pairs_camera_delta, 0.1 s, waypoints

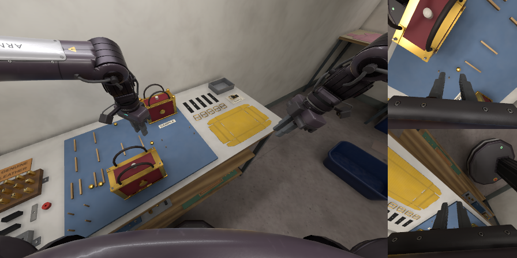R 302 6 480, -34 58 74, -9 76 -64, 17. L -207 6 530, 0 65 76, -88 -36 30, 28. Base. Head 0 50. Camera 587, 0 -64 -77

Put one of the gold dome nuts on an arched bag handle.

R: position x=+0 y=+0 z=+0 rotation rx=+0.1 ry=-0.2 rz=-0.1 | L: position x=-1 y=+6 z=+24 rotation rx=+0.3 ry=+0.6 rz=+0.8 | base forward=+0 left=+0 turn_left=+0.0
